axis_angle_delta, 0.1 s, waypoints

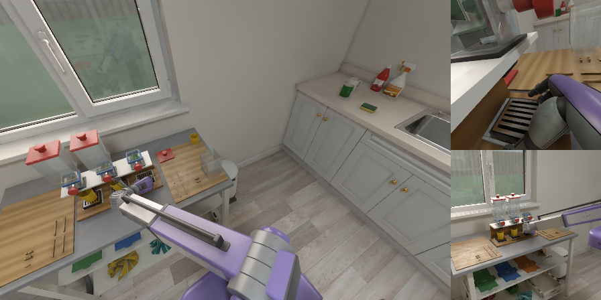R 774 143 40, 77 -8 -64, -10 -99 0, 56, tips 16 -5 122, 15 100 120, 7 33 73, -8 29 69, -17 31 58. Base. Camera 23 125 874, 58 -41 -71, -58 -82 0

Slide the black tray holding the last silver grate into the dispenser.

position: -2.7 0.1 1.4; rotation: -0.54 -0.60 -0.59 0.1; gripper: 5.9; thumb: -0.1 -0.2 0.0; index: 0.0 0.0 0.0; middle: 0.0 0.2 1.2; ring: 0.0 0.2 0.8; little: 0.0 0.1 1.0
base: 0.1 0.0 0.0
